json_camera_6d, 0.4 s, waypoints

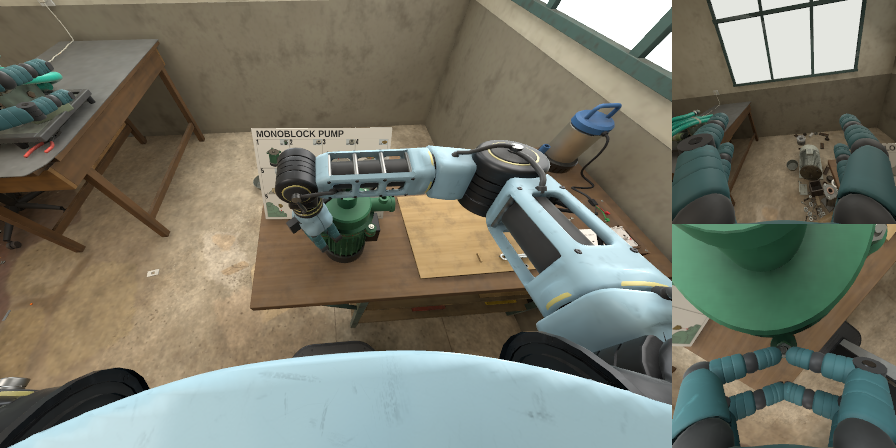R -42 26 550, 8 45 89, 65 65 -40, 3, tips 19 -10 109, 19 9 109, -19 4 106, -19 -5 106. L -456 -192 296, -12 -80 59, 98 -2 18, 112, tips 19 66 131, 19 -66 131, -19 -66 131, -19 66 131. Base. Camera 675, 0 -54 -84
{"right": {"position": [-0.042, 0.026, 0.550], "rotation": [0.756, -0.609, 0.240, 0.649, 0.650, -0.396], "gripper": 0.003, "thumb": [0.019, -0.010, 0.109], "index": [0.019, 0.009, 0.109], "middle": [-0.019, 0.004, 0.106], "ring": [-0.019, -0.005, 0.106]}, "left": {"position": [-0.456, -0.192, 0.296], "rotation": [0.131, -0.602, -0.787, 0.984, -0.015, 0.176], "gripper": 0.112, "thumb": [0.019, 0.066, 0.131], "index": [0.019, -0.066, 0.131], "middle": [-0.019, -0.066, 0.131], "ring": [-0.019, 0.066, 0.131]}, "base": [0.000, 0.000, 0.000]}

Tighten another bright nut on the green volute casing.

{"right": {"position": [-0.044, 0.023, 0.553], "rotation": [0.884, -0.442, 0.149, 0.460, 0.774, -0.434], "gripper": 0.007, "thumb": [0.019, -0.013, 0.109], "index": [0.019, 0.012, 0.109], "middle": [-0.019, 0.008, 0.107], "ring": [-0.019, -0.008, 0.107]}, "left": {"position": [-0.455, -0.192, 0.296], "rotation": [0.132, -0.603, -0.787, 0.984, -0.015, 0.176], "gripper": 0.112, "thumb": [0.019, 0.066, 0.131], "index": [0.019, -0.066, 0.131], "middle": [-0.019, -0.066, 0.131], "ring": [-0.019, 0.066, 0.131]}, "base": [0.000, 0.000, 0.000]}
